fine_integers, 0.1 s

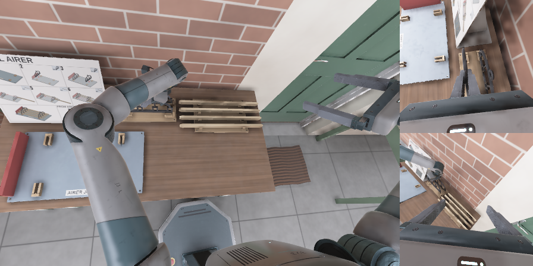R 508 -224 1390, 71 33 -62, 53 -83 16, 128. L 721 280 994, 3 48 -87, 100 -7 0, 10. Base. Camera 279 232 1755, 34 -22 -92, -14 -97 18
50810,-22431,138957,-26026,-8740,-13105,12800,72098,27995,99417,-20115,-18737,-5210,967,0,0,0

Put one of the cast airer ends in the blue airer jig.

50755,-22438,138970,-26030,-8746,-13106,12800,71115,28161,99625,-20332,-18640,-5282,14,-1,-7,-4
